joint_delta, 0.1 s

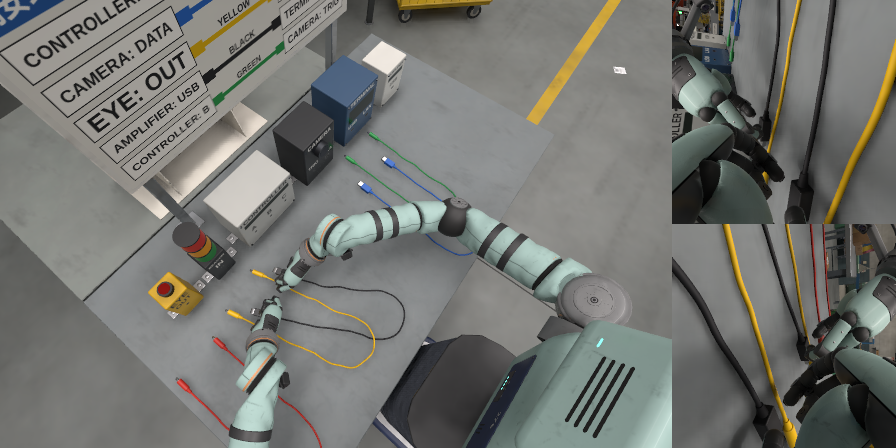R joints 79 28 -51 79 89 -62 -40, 625 62 15, 56 12 -82, -21 98 0, 14, tips 14 21 90, 14 59 91, 5 37 62. L joints 68 67 -55 110 74 -52 -8, 597 168 15, 55 15 -82, -26 96 0, 14, tips 14 -21 90, 14 -59 91, 5 -36 62. Torso joints 165. Base. Camera 410 144 821, 23 -31 -92, -76 -65 2

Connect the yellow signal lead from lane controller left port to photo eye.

R526515504527517472542506t500496501i499504501m500500501 L529526509521547474508506t500505501i500497501m500500500
